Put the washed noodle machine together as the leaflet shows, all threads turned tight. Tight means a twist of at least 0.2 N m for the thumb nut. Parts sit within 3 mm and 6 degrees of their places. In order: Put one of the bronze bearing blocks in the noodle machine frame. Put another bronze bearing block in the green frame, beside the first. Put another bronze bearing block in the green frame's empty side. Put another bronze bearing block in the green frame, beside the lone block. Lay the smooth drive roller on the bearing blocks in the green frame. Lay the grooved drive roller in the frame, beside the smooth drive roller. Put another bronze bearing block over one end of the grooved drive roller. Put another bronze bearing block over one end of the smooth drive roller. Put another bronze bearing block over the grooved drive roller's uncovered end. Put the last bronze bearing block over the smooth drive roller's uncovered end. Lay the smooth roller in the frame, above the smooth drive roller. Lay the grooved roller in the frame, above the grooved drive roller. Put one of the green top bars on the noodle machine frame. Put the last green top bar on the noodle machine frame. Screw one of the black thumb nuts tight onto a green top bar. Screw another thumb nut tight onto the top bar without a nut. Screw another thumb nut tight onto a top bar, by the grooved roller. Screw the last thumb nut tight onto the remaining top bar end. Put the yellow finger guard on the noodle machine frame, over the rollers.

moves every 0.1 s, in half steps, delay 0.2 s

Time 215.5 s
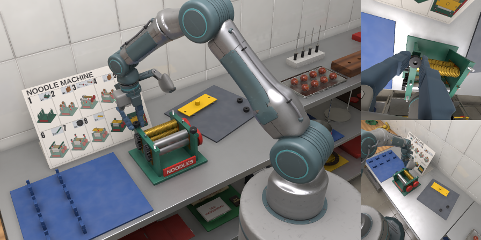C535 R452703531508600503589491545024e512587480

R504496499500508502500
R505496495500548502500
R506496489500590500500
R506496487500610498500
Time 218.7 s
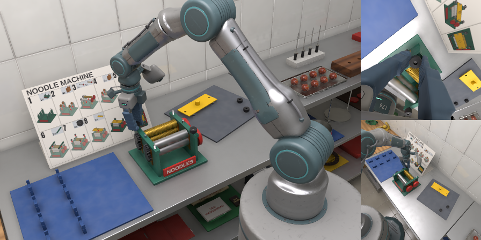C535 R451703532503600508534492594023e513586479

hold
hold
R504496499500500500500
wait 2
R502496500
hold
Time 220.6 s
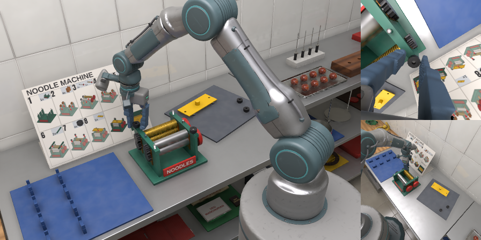C535 R446703531492600503406492533035e514585480

R507498484498390500500
R511496486498390500500
R512498487498390500500
R516498489498390500500
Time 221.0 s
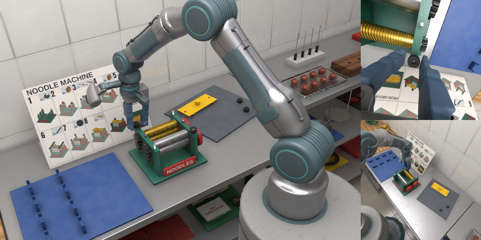C535 R446703527493600495418492444035e514586481

R517498493500390500500
R518496496500390500500
R518496498500390500500
R517498503500390500500
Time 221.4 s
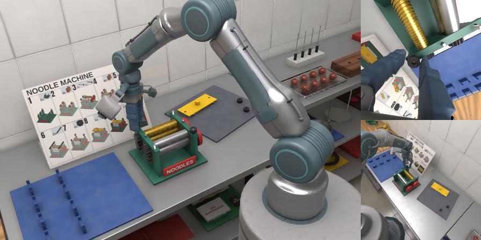C535 R449703525499600492486491401035e513586481

R515498505500390500500
R514498507500390498500
R514496509500390498500
R511498512500390500500
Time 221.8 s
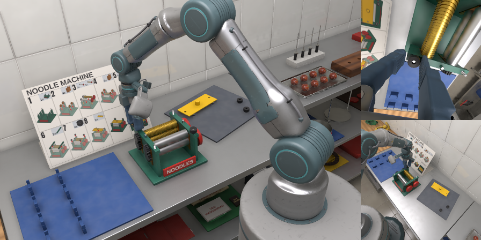C535 R452703526504600493555491417035e513587481

R509498515500390500500
R505498515500390500500
R501496514500394500500
R498496509502422500500
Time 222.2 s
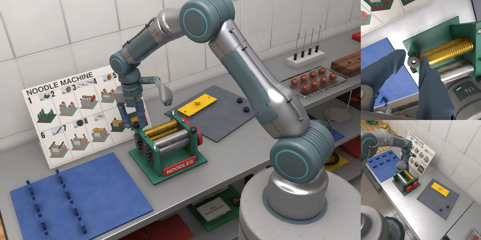C535 R454703529509600499600491495035e512587481

R496498503502454500466
R498498500500480500500
hold
hold
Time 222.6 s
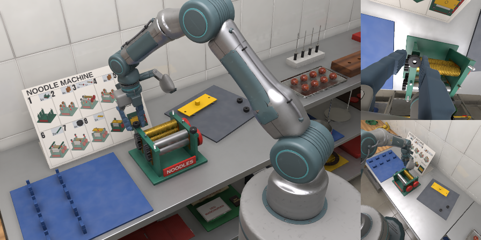C535 R453703531508600503589491545026e512587480

R504496499502508502500
R505496495502548502500
R506496489500592500500
R504496487500610500500
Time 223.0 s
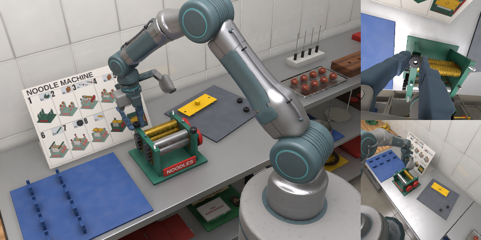C535 R453703531508600503591491540024e512587480

R502496487500612500500
R500496488498612500500
R498496488498612500500
R494496489498614500500
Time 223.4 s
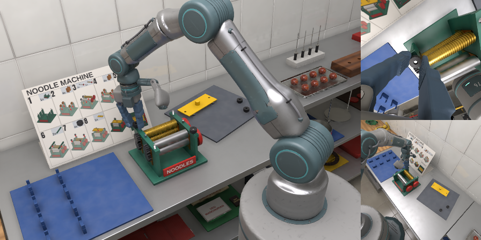C535 R452703528508600497592491461023e512587481

R492496491500614500500
R491496494500612500500
R491496496498612500500
R489496498498614500500
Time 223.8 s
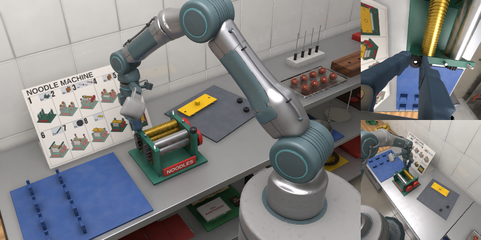C535 R450703526503600492531492405023e512587481

R490496500500614500500
R491496504500612500500
R493496505500612502500
R493496507500614502500
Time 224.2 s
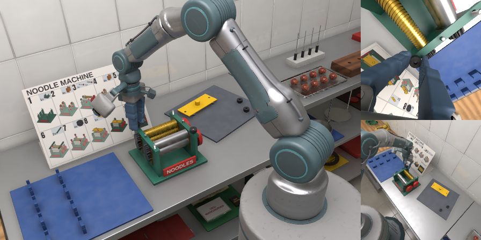C535 R448703527496600492449492414023e513587481

R496496509500614502500
R498496511500612500500
R500496510500612500500
R504496511502612500500
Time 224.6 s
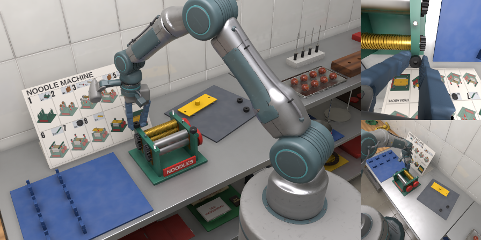C535 R446703529492600498402492482023e514585481

R506496511502612500500
R508496509502614500500
R510496508502614500500
R511496506502612500500
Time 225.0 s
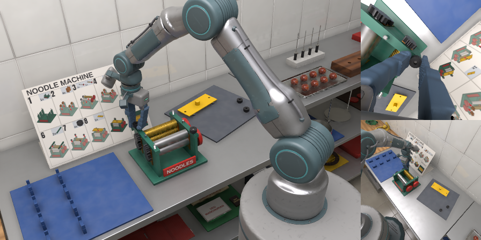C535 R447703532494600504421492561023e514585480

R513496504502612500500
R515496501502614500500
R514496499502606500500
R510496500502566500500
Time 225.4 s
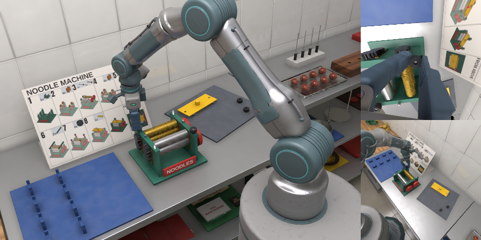C535 R449703533499600508484492598023e513585479

hold
hold
R502496502502500500500
hold
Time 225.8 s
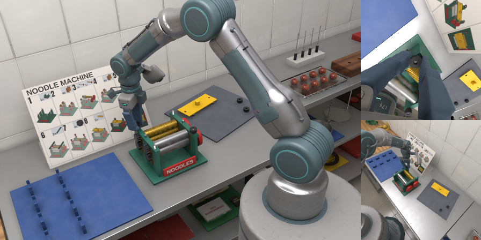C535 R451703532503600507534492594023e513586479

hold
R502496502502500500511
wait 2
R502498498500498500500
R502498498500492500500
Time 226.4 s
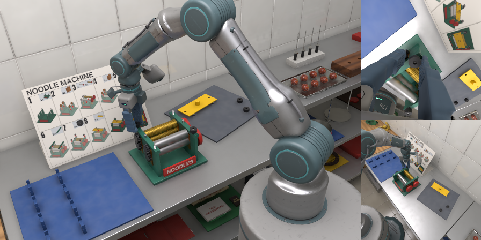C535 R451703533503600508534492594035e513586479

R496498503500454500500
R493498505500412500500
R488498502500392500500
R487496496500390500500
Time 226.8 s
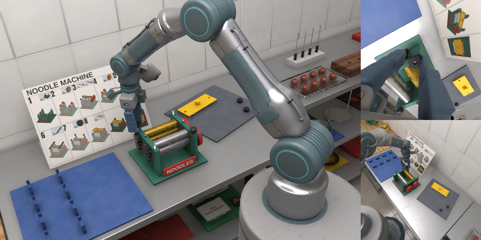C535 R450703533501600508511492599035e513586479

R488496492500390502500
R490498490498390502500
R494498489498388502500
R493496487500388502500
